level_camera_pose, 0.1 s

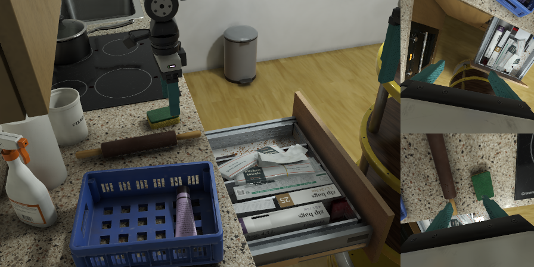R -101 585 874, 0 100 0, -28 0 96, 74. L 302 349 517, 0 100 0, -36 0 93, 110. Camera 865, -3 62 78, 100 5 0
R475646469500600500472500596074 L575587379500600500464500593110

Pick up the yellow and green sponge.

R470645477500600500468500595074 L576587379500600500464500593110
